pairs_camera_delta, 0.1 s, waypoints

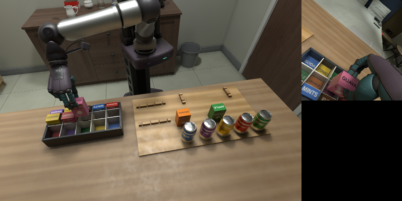R -289 0 627, 4 67 74, 17 72 -67, 32, tips 15 23 124, 23 70 125, 7 70 125, -10 43 55, -22 42 51. Base. Camera 623, -3 -67 -74

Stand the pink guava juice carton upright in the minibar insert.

position x=+0 y=+11 z=+14 rotation rx=-0.1 ry=-0.1 rz=+0.2 grip=-14 thumb thumb_x=+1 thumb_y=+11 thumb_z=-2 index index_x=-1 index_y=-6 index_z=-1 middle middle_x=+0 middle_y=-5 middle_z=-2 ring ring_x=+0 ring_y=+0 ring_z=+0 little little_x=+0 little_y=+0 little_z=+0 | base forward=+0 left=+0 turn_left=+0.0
